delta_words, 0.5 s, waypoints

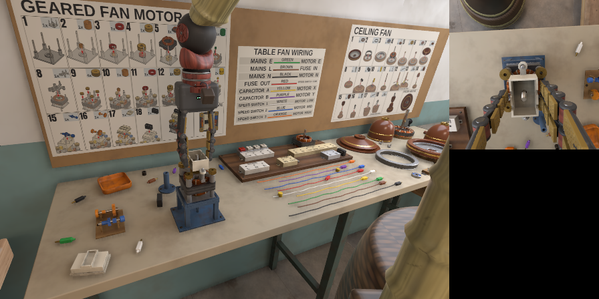R -60 269 567, 0 100 0, -91 0 -41, 52. Camera 459, 2 41 91, 100 -4 0

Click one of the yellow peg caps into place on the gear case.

R right 1 up 43 away 2 tipaway 0 close 22
